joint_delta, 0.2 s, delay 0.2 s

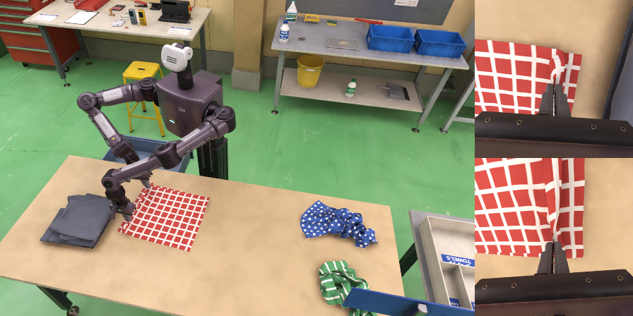R joints 85 46 -119 119 -52 -11 -40, 327 -121 857, -7 21 -97, 28 -94 -22, 2. L joints 82 -16 -120 40 -68 16 -12, 535 -59 855, -2 4 -100, 29 -96 -4, 2. Torso joints 794. Base. Camera 1018 859 2217, -60 -36 -72, -53 85 1

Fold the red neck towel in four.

R466522486460550526429502 L474519506513552468504502 B500500500
